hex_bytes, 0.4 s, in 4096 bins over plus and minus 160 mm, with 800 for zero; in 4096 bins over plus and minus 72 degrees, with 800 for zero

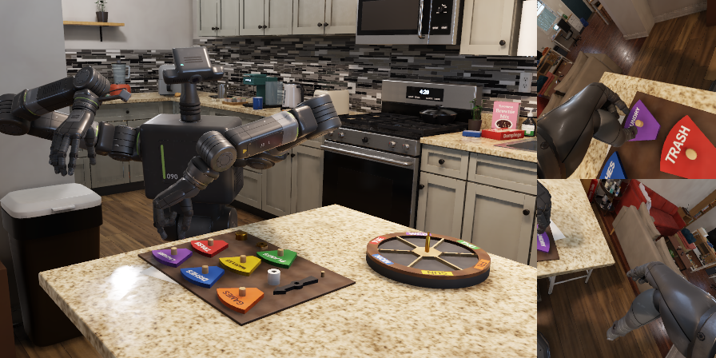R -466 291 1329, 0 100 0, -20 0 -98, 96, tips 15 -12 123, 21 106 124, 4 106 125, -13 107 122, -28 104 102. L -215 417 1184, 1 100 0, 100 -1 3, 14, tips 15 -26 124, 15 -67 126, 6 -44 74, -10 -40 66, -22 -39 60. Base. Camera 484, 0 23 97, 100 -1 0

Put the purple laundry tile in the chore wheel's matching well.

8008008008008008000008008008008008008008008008008008008008008008007FE7FF87080D80880EDA1800800800800800800800800800800800800800800800800800800
